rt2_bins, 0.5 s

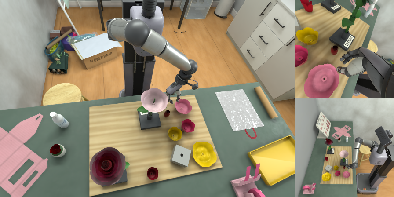R 417 104 1025, 35 28 -89, -2 -95 -30, 18, tips 13 24 105, 20 55 105, 5 55 105, -8 34 55. Base. Camera 761 -179 1713, -47 18 -86, 18 98 10

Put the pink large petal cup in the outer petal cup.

0 133 132 118 128 128 128 199 128 128 128 128 128 128 128 128 128 128 128 128 128 128 128
